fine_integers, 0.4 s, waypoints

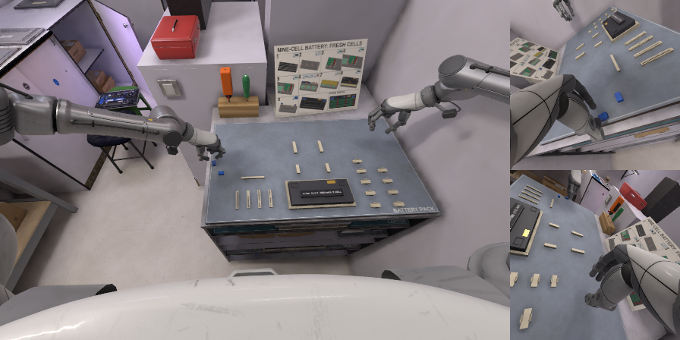R 627 -492 147, 0 0 -100, 50 87 0, 35, tips 14 25 134, 26 76 136, 7 76 135, -11 43 71. L 591 144 46, 0 3 -100, -22 98 3, 10, tips 17 -32 122, 18 -69 124, 7 -47 80, -11 -44 72. Base. Camera 126 -5 664, 55 -2 -84, -4 -100 0
62677,-49237,14731,8039,30345,-51,3501,1437,2505,13410,2554,7644,13561,695,7609,13547,-1076,4343,7119,59066,14406,4626,3458,-31213,-397,979,1666,-3212,12202,1797,-6895,12374,706,-4729,8026,-1065,-4371,7160,0,0,0

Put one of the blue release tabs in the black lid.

62745,-49265,14692,8037,30350,-49,3533,1431,2426,13441,2558,7661,13564,656,7622,13542,-1071,4346,7197,58458,14233,2426,2177,-31336,-392,1055,1690,-3156,12217,1748,-6913,12391,701,-4730,8062,-1062,-4370,7107,9,83,-2
